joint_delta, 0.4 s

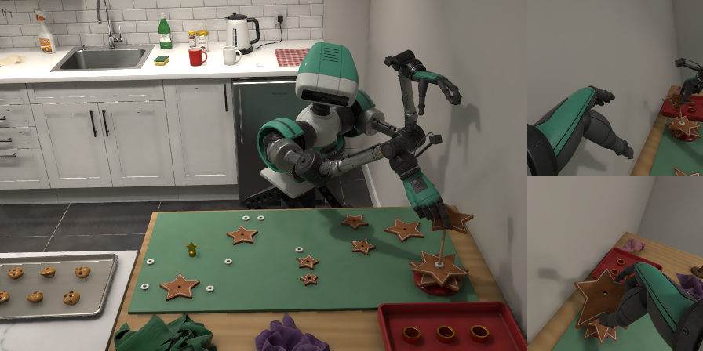R joints 111 26 -46 39 46 -79 49, 771 -317 235, 29 37 -88, 79 -61 0, 50, tips 16 1 124, 15 87 125, 6 45 63, -10 43 55, -22 42 51. L joints 95 -9 -16 102 10 -108 37, 546 4 391, 51 -38 -77, -84 -6 -53, 96, tips 15 12 123, 21 -106 124, 4 -106 125, -12 -107 122, -28 -104 102. Torso joints 167. Base. Camera 1372 -1542 1093, -63 60 -49, 70 71 -3

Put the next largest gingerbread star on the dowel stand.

R489522468532530508520485t501520500i501481499m500500500r500500500l500500500 L500500501500500500500500t500500500 B500500500
